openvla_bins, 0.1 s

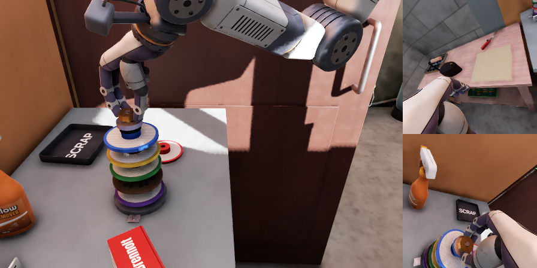R -118 -38 494, 0 85 53, -79 -33 52, 23, tips 15 28 124, 23 67 125, 6 64 125, -10 40 65, -21 39 59. L 248 172 83, 1 85 52, 85 -29 45, 96, tips 15 12 123, 21 -106 124, 4 -106 125, -13 -107 122, -28 -104 102. Base. Camera 410, -1 -85 -52

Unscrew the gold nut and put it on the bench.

128 128 128 128 128 128 18 127 123 133 128 130 129 128 131 130 128 128 127 128 128 127 128 128 128 128 128 128 255 128 128 128 128 128 128 128 128 128 128 128 128 128 128 128 128 128 128
